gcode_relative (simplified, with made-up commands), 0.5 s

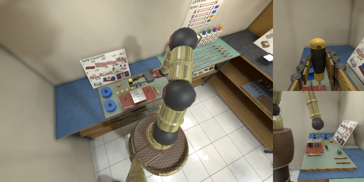R 461 -26 1038, 16 98 -11, 99 -16 0, 32. Camera 34 156 1728, 43 -23 -87, -47 -88 0

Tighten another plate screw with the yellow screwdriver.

G91 G1 X-2.0 Y0.8 Z-0.2 A0.0 B0.2 C-16.0 S0.0
